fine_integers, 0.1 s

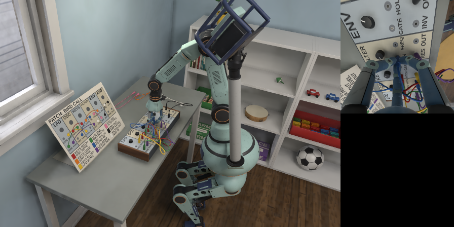R 336 -12 823, 1 0 -100, -55 83 0, 6, tips 0 -10 146, 11 7 146, -8 4 146. Base. Camera 155 1247 1787, 6 -81 -58, -99 -12 7
33585,-1170,82261,-9067,30013,9,582,0,-1030,14599,1108,743,14607,-804,423,14568,0,0,0

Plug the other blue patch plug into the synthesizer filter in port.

33499,-1226,81416,-9066,30013,14,962,0,962,13452,-1387,-760,12909,1390,-824,12873,0,-2,0
